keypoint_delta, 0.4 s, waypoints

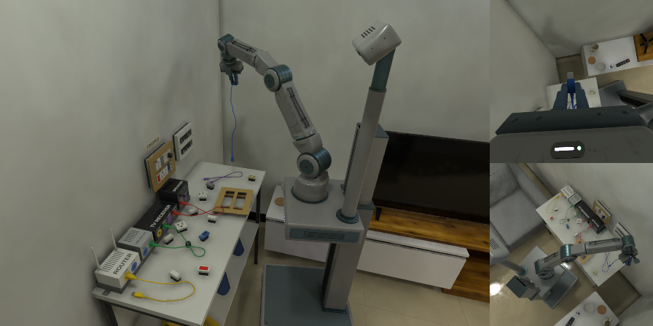R -50 432 1585, 15 92 37, 93 0 -37, 14. Camera 961, 1 51 86, 100 -1 0

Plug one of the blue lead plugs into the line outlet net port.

R500500500513500495487500505
